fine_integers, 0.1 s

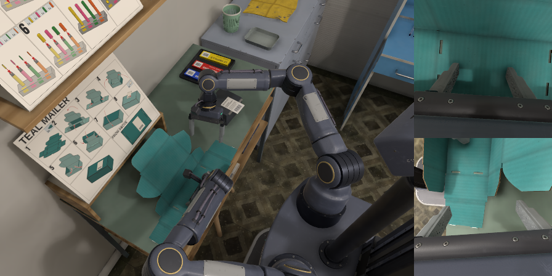R 534 -178 942, -15 40 -90, 98 14 -10, 110. L 468 27 868, 45 -1 -89, -2 -100 0, 80. Base. Camera 167 392 1928, 30 -47 -83, -87 -49 -4
53432,-17750,94192,-18168,-20451,-2831,10982,46826,2744,86768,30514,-378,7244,7969,0,0,0

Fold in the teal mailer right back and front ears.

52224,-20217,90508,-17122,-21729,-3757,10964,46939,2806,85621,30603,-160,7067,8000,5,0,0
